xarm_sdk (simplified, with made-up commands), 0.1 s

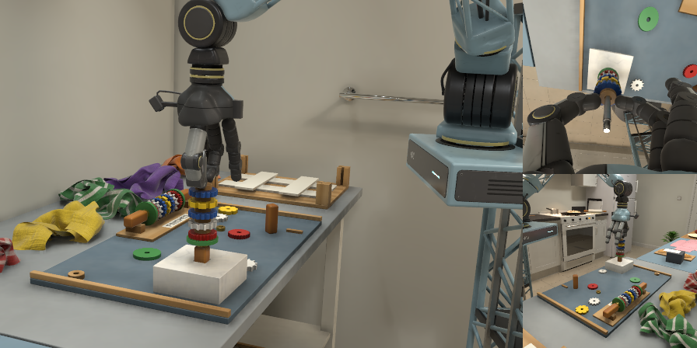R 609 231 987, 0 0 -100, -22 -98 0, 21, tips 0 -26 158, 30 100 174, 0 18 160, -30 100 174. Camera 495 1294 1243, 1 -98 -22, -100 -2 4
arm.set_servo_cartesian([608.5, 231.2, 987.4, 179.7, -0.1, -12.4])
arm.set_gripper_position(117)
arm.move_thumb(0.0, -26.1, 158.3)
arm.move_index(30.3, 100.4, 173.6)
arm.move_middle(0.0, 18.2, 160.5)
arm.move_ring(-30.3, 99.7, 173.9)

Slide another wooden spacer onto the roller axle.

arm.set_servo_cartesian([608.6, 231.5, 988.2, 179.7, -0.1, -12.4])
arm.set_gripper_position(126)
arm.move_thumb(0.0, -27.1, 158.3)
arm.move_index(30.3, 100.3, 173.6)
arm.move_middle(0.0, 19.2, 160.3)
arm.move_ring(-30.3, 99.6, 174.0)
